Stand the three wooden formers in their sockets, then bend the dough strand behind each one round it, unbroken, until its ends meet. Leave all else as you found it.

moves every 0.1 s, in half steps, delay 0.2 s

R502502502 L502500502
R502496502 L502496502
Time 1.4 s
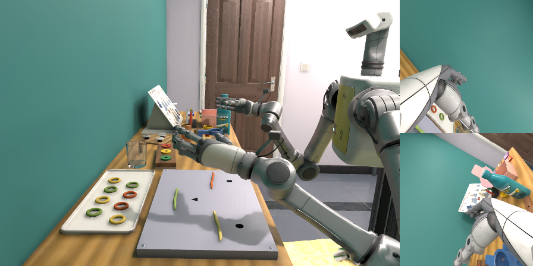C514 R528550591403485480478511597104t509490633i525612635m507613635r489613631e630628585 L502550439460483590590513542104t509510633i525388635m507387635r489387631e616603375

R502484502e496482500 L502484502e498482498
R502470500e500466500 L502468500e498464500
R504458500e496456502 L504456500e498454498
R504448502e484454504 L504448500e492452494
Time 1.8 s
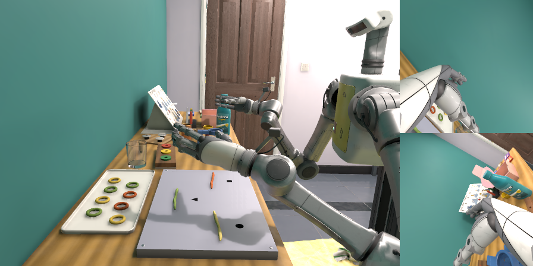C514 R528546591403485480478511597104t509490633i525612635m507613635r489613631e630624585 L502546439460483590590513542104t509510633i525388635m507387635r489387631e616600375

R502452502e488456502 L502452502e494454496
R502460500e496456500 L502458502e496458500
R502462500e498458500 L502460502e498458500
R504460502e498458502 L504460500e498458500
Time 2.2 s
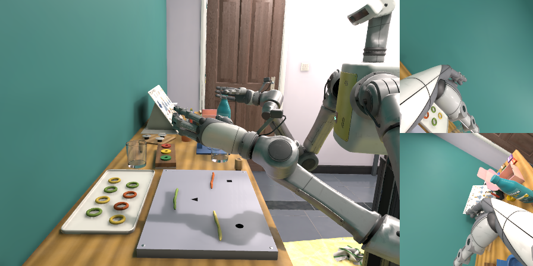C514 R528535591403485480479511597104t509490633i525612635m507613635r489613631e629614585 L502535439460483590590513542104t509510633i525388635m507387635r489387631e615590374

R502462502e498458502 L502462500e498458500
R502464502e500458500 L502464502e498460500
R502474500e510462498 L502472502e502464504
R504488500e508478498
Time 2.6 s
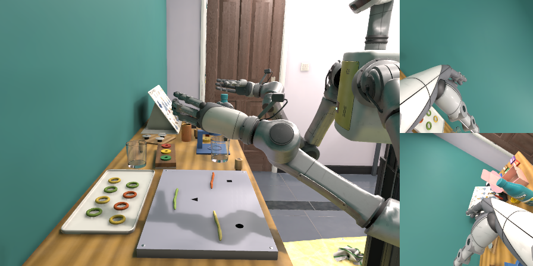C514 R528526591403485480479511597104t509490633i525612635m507613635r489613631e629605585 L502527439460483590590513542104t509510633i525388635m507387635r489387631e616581374

R504498502
R502502502
hold
hold
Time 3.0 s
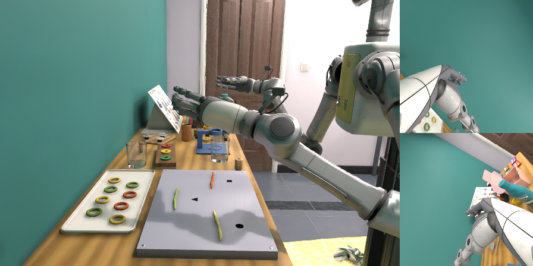C514 R528525591403485480479511597104t509490633i525612635m507613635r489613631e631603585 L502525439460483590590513542104t509510633i525388635m507387635r489387631e616579375

L504498502 B500500501
B501501509
B504504525
B506506543
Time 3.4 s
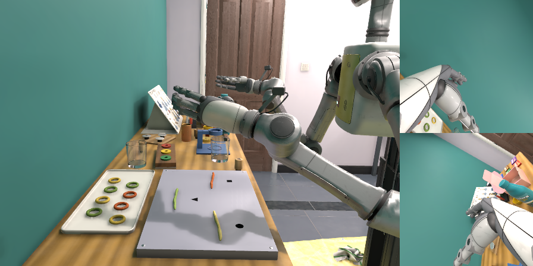C514 R527525590403485479477511597104t509490633i525612635m507613635r489613631e629603584 L502525438459483590589513543104t509510633i525388635m507387635r489387631e617579374

B507508555
B508509558
B508508554
B506506544
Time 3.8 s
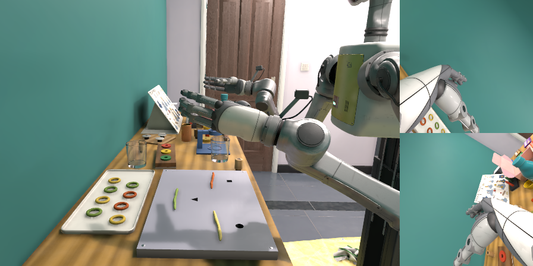C514 R511525566408485465463511592104t509490633i525612635m507613635r489613631e613603577 L509525413446483582582513556104t509510633i525388635m507387635r489387631e633579367

B503504528
hold
hold
hold
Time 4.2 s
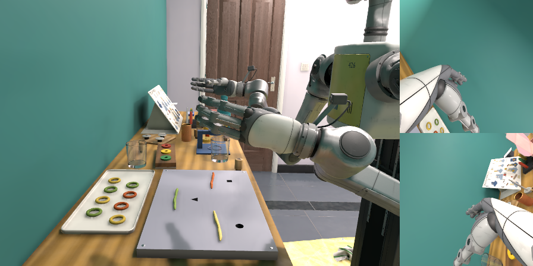C514 R503525551411485457455511589104t509490633i525612635m507613635r489613631e604603571 L516525398439483577576513563104t509510633i525388635m507387635r489387631e643578364

hold
hold
hold
hold
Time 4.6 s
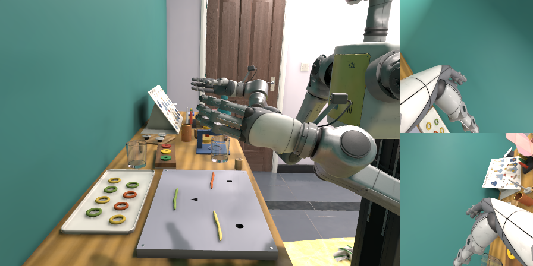C514 R504525552411485457455511589104t509490633i525612635m507613635r489613631e604603571 L516525399439483577576513563104t509510633i525388635m507387635r489387631e642579364

hold
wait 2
Rr499483501
Rr499454491
Ri501500500r500435460
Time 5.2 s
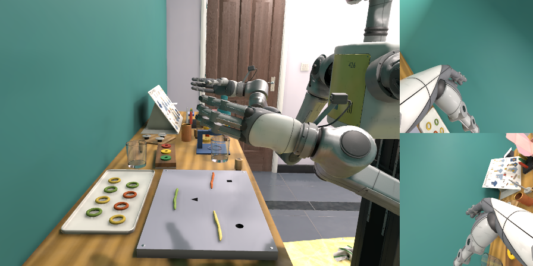C514 R504525552411485457455511589104t509490633i525612635m507613635r488608632e604603571 L516525399439483577576513563104t509510633i525388635m507387635r489387631e642579364

Rr501454444
Rr502482455
hold
Rr500500494
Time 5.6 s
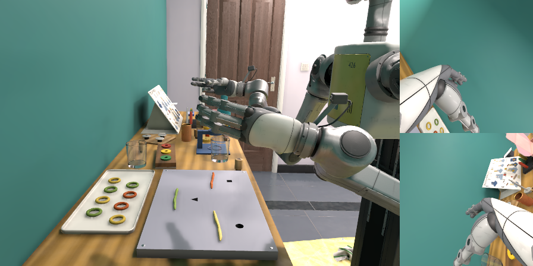C514 R504525552411485457455511589104t509490633i526612635m507613635r489543578e604603571 L516525399439483577576513563104t509510633i525388635m507387635r489387631e642579364

R502502502t500503501i500499501m500499500r500500498
R502510512500500498500t501506501i500495501m500495500
R500522524500498496500t501509501i500492501m500492500
R499540540500496494500t502510500i500492499m500490500
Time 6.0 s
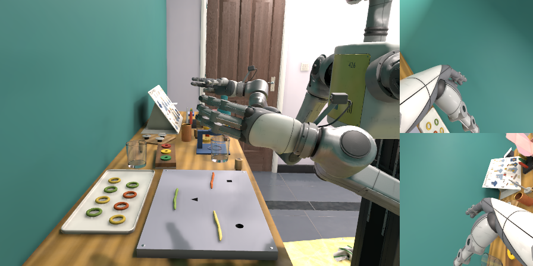C514 R504526553411485457455511589101t509493634i526609636m507611635r489543572e605603572 L516525399439483577576513563104t509510633i525388635m507387635r489387631e642579364

R497554554500494492500t502509500i500497498m500490500e549496555
R495566568500494488500t501508500i500498498m500490500e557490571
R495572578500494486500t501509500i500497499m500490500e561484577
R497572584502492484500t502510500i500493500m500490500
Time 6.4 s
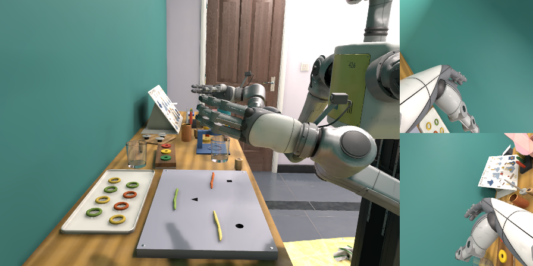C514 R502537563412491453452514587077t511505634i525600636m506598635r489543571e616602583 L516525399439483577576513563104t509510633i525388635m507387635r489387631e642578364

R500568590504490480500t501509500i500491500m500495500
R502558594506490476500t500502500i500490500m500495500e548440615
R504550598508490474500t500502500i500496500m500496500e544418627
R506540598511492470500t500502500i500496500
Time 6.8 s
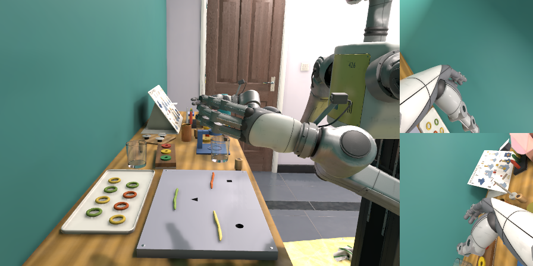C514 R502552582416505447448519583058t513515634i525590636m506588635r489543571e629594604 L516525399439483577576513563104t509510633i525388635m507387635r489387631e642578364

R508532594517494466500t500506499i500496500m500497499r500500499
R507528578519496466500t500499500i500499500m500499500r500501500
R505528566519500468500t500501500i500499500r500501500
R503528554521504468500t500499500i500499500r500500501e489414560
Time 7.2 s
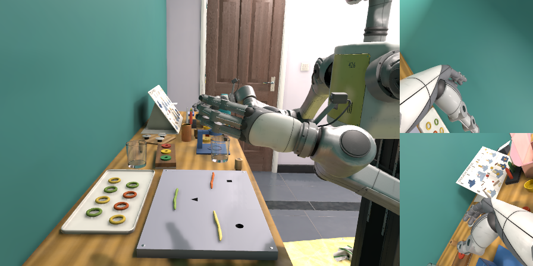C514 R503560602423530444448522583050t513518634i525585636m506584635r489543571e635572628 L516525399439483577576513563104t509510633i525388635m507387635r489387631e642578364

R503526544523506468500e479420550
R503524536523508470500e469434537
R501524530524510472500e464444529
R500524526523510470500e456452523
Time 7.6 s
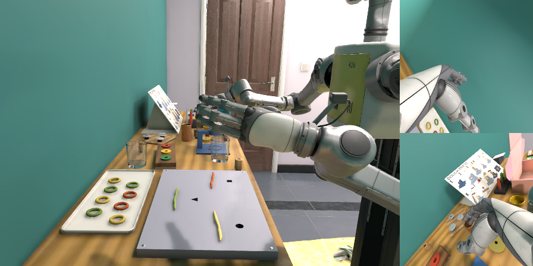C514 R503567613431555454457520588051t513517634i525585636m506585635r489544572e632556638 L516525399439483577576513563104t509510633i525388635m507387635r489387631e642579364

R500524524521512470500e450460515
R500524522522514472500e448464511
R498522522522514472500
R498524524522514472500
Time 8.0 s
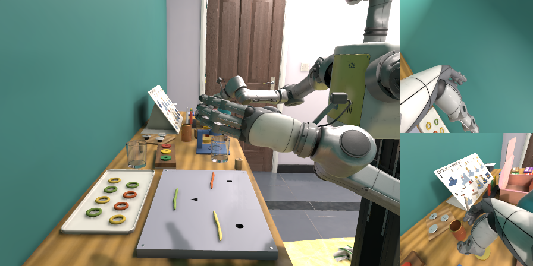C514 R504573619442576470469513594051t513517634i525585636m506585635r489544572e623547642 L516525399439483577576513563104t509510633i525388635m507387635r489387631e642579364

R498528526522514472500
R501532532518514474500
R501534540514512478500
R501530538510508486500
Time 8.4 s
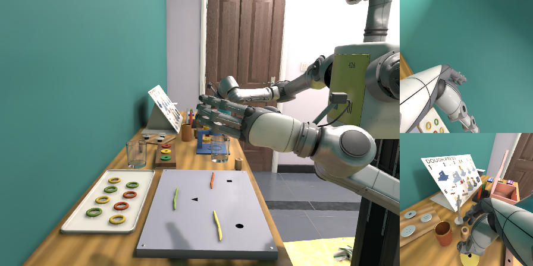C514 R504580626457590488481503598051t513517634i525585636m506585635r489544572e612545641 L516525399439483577576513563104t509510633i525388635m507387635r489387631e642579364

R503524530506504494500
R504514518
hold
R502500500500500500500
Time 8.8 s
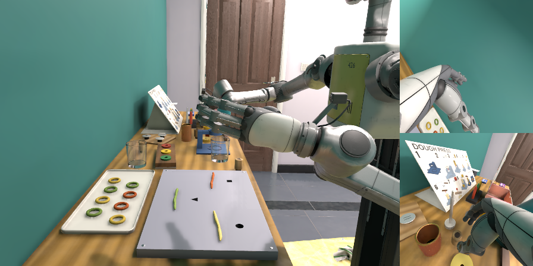C514 R504585633463593494485500599051t513517634i525585636m506585635r489544572e610545641 L516525399439483577576513563104t509510633i525388635m507387635r489387631e642579364

hold
R500502500
R496510498
R492520494t500501500i500499500m500499500
R490526494
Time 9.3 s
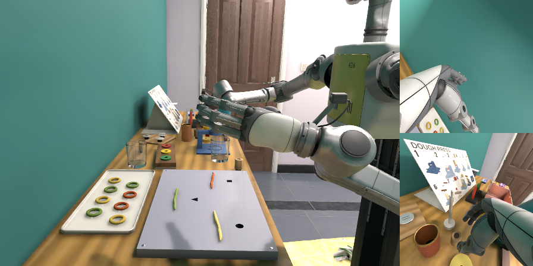C514 R504585633463593494485500599051t513517634i525585636m506585635r489544572e610546640 L516525399439483577576513563104t509510633i525388635m507387635r489387631e642579364

R490528496t500506500i500497500m500497500r500500499e488510492
R492528496t500501500i500499500m500499500
R496526498i500499500
R498526500t500508499i500495499m500496499r500500499
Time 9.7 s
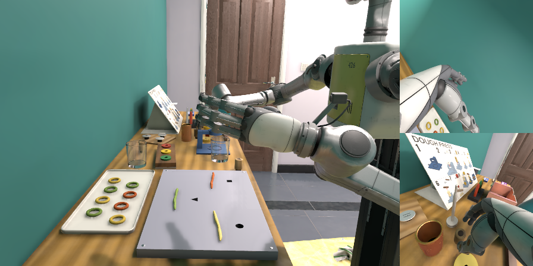C514 R501591632463593494485500599046t514520634i525583636m506583635r489544571e608549639 L516525399439483577576513563104t509510633i525388635m507387635r489387631e642578364

R498522500t500500501i500499500m500499500r500500501
R500514498t500503500i500498500m500498500r500500501
Rt500497500i500501500m501500500
hold
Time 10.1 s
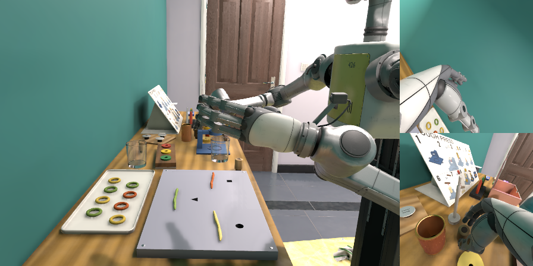C514 R500596632463593494485500599042t514522634i525580635m506581635r489543571e607551637 L516525399439483577576513563104t509510633i525388635m507387635r489387631e643578364

Rt500501500i500499500m500499500
Rt501505500i500496500m500496500
Ri500496500
Rt501504500i500496500m500496500
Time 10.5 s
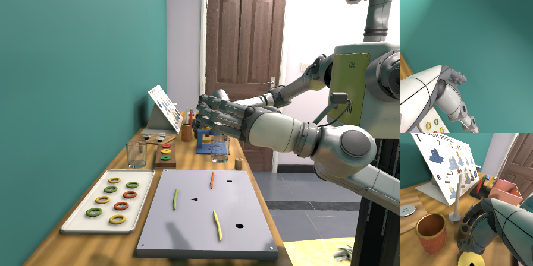C514 R500596632463593494485500599039t514524634i525579635m507579635r489544572e607551637 L516525399439483577576513563104t509510633i525388635m507387635r489387631e643578364

Rt501504500i500496500m500496500
Ri500496500m500496500
Rt501504500i500496500m500496500
Ri500496500m500496500
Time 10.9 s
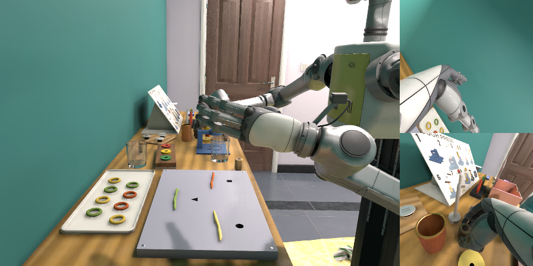C514 R500596632463593494485500599028t515529634i525573635m507573635r489544572e607551637 L516525399439483577576513563104t509510633i525388635m507387635r489387631e643578364

Rt500499500i500495500m500496500
Rt500502500i500499500m500499500
Rt501511498i499497499m500497499r500500498
Rt502520495i499494498m499494498r500500497
